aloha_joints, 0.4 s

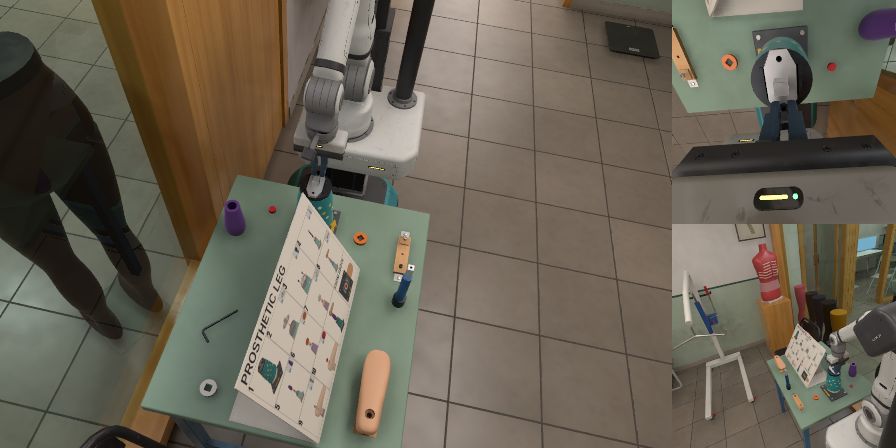R joints 3 -6 139 -1 47 -2, 351 -19 202, 0 -1 -100, -2 -100 1, 8. Torso joints 377. Base. Camera 1109 108 1105, -56 -5 -82, -19 98 6
[0.059, -0.107, 2.423, -0.009, 0.826, -0.036, 0.08, 0.377, 0.000, 0.000, 0.000]

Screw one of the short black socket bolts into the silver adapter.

[0.060, -0.103, 2.420, -0.008, 0.827, -0.038, 0.17, 0.377, 0.000, 0.000, 0.000]
